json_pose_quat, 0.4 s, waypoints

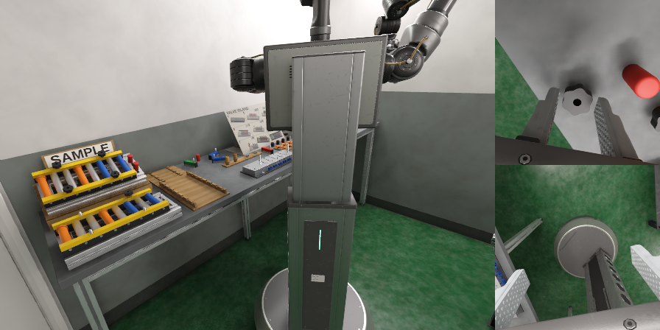R 317 -284 423, 0 0 -100, -62 -78 0, 110. L 598 -19 31, 0 0 -100, 98 21 0, 39. Base. Camera -872 95 525, 91 17 -38, 16 -99 -7
{"right": {"position": [0.317, -0.284, 0.423], "rotation": [0.000, -0.945, 0.328, 0.000], "gripper": 0.110}, "left": {"position": [0.598, -0.019, 0.031], "rotation": [0.001, 0.628, 0.778, -0.001], "gripper": 0.039}, "base": [0.000, 0.000, 0.000]}

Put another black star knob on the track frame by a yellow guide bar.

{"right": {"position": [0.317, -0.284, 0.422]}, "left": {"position": [0.598, -0.019, 0.020], "rotation": [0.002, 0.624, 0.781, -0.001]}}
